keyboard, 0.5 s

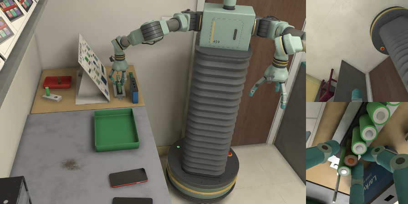R -162 860 1528, 0 100 0, 98 0 18, 26, tips 0 -34 147, 12 7 147, -12 7 147. L 539 670 1108, 0 100 0, -98 0 17, 142, tips 0 82 147, 71 -41 147, -71 -41 147. Base. Camera 929, 2 54 84, 100 -3 0

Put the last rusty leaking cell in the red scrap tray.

R> x12 thumb 0 7 2 index -6 -4 -1 middle 7 -4 -2
